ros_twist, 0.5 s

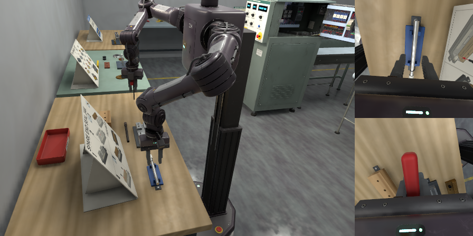R 358 -253 173, 0 -2 -100, -95 33 -1, 17. L 336 269 81, 0 0 -100, 100 0 0, 34. Base. Camera 478 1036 725, -25 -83 -49, -96 26 4

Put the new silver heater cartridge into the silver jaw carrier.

right_twist: {linear: {x: 0.000, y: 0.000, z: 0.000}, angular: {x: 0.00, y: 0.00, z: 0.00}}
right_gripper: {position: 0.001}
left_twist: {linear: {x: 0.001, y: 0.001, z: -0.096}, angular: {x: 0.00, y: 0.00, z: 0.00}}
left_gripper: {position: 0.034}
cmd_vel: {linear: {x: 0.000, y: 0.000}, angular: {z: 0.000}}
